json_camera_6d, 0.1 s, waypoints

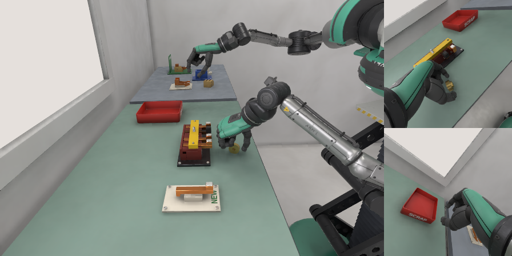R 10 -223 954, -38 81 45, -91 -41 -3, 15, tips 15 25 124, 15 68 125, 6 44 74, -10 40 66, -21 39 60. L 123 52 708, 15 76 63, 92 12 -37, 29, tips 15 -17 124, 15 -77 125, 6 -44 74, -10 -40 66, -21 -39 59. Base. Camera 378, -5 -90 -43
{"right": {"position": [0.010, -0.223, 0.954], "rotation": [-0.166, 0.422, -0.891, -0.911, -0.412, -0.025], "gripper": 0.015, "thumb": [0.015, 0.025, 0.124], "index": [0.015, 0.068, 0.125], "middle": [0.006, 0.044, 0.074], "ring": [-0.010, 0.040, 0.066], "little": [-0.021, 0.039, 0.060]}, "left": {"position": [0.123, 0.052, 0.708], "rotation": [0.360, -0.638, 0.681, 0.920, 0.122, -0.372], "gripper": 0.029, "thumb": [0.015, -0.017, 0.124], "index": [0.015, -0.077, 0.125], "middle": [0.006, -0.044, 0.074], "ring": [-0.010, -0.040, 0.066], "little": [-0.021, -0.039, 0.059]}, "base": [0.000, 0.000, 0.000]}

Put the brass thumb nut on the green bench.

{"right": {"position": [0.010, -0.223, 0.954], "rotation": [-0.163, 0.419, -0.893, -0.913, -0.408, -0.025], "gripper": 0.015, "thumb": [0.015, 0.025, 0.124], "index": [0.015, 0.068, 0.125], "middle": [0.006, 0.043, 0.074], "ring": [-0.010, 0.040, 0.066], "little": [-0.021, 0.039, 0.060]}, "left": {"position": [0.123, 0.052, 0.708], "rotation": [0.315, -0.799, 0.513, 0.919, 0.122, -0.375], "gripper": 0.029, "thumb": [0.014, -0.017, 0.124], "index": [0.015, -0.077, 0.125], "middle": [0.006, -0.044, 0.072], "ring": [-0.010, -0.040, 0.066], "little": [-0.021, -0.039, 0.059]}, "base": [0.000, 0.000, -0.001]}
